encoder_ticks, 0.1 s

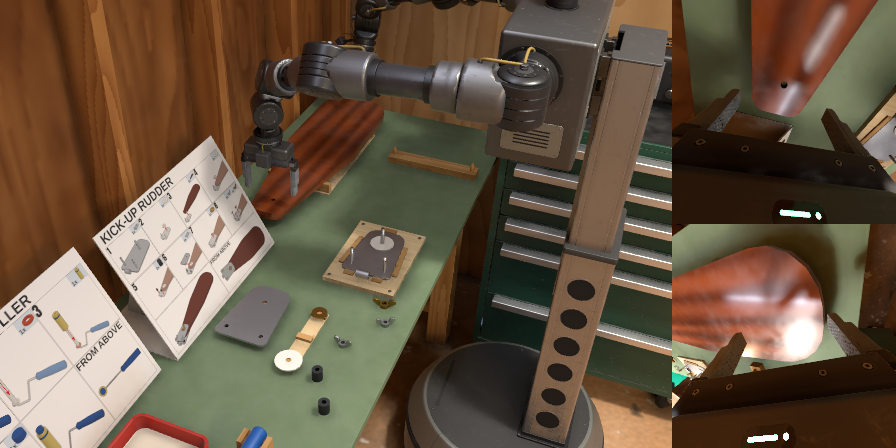R joints 83 31 -122 35 -56 46 -74, 636 -419 96, 1 37 -93, -2 -93 -37, 110. L joints 91 5 -127 56 -58 20 -120, 640 155 100, 0 0 -100, -100 -6 0, 110. Torso joints 834. Base. Camera -91 1532 1124, 30 -75 -59, -93 -38 0
2995,2406,658,2444,1409,2572,1207,110,3080,2101,602,2684,1384,2280,682,110,834,0,0,2048

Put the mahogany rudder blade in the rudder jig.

2996,2408,662,2450,1406,2567,1207,110,3053,2083,595,2628,1387,2291,612,110,834,0,0,2048
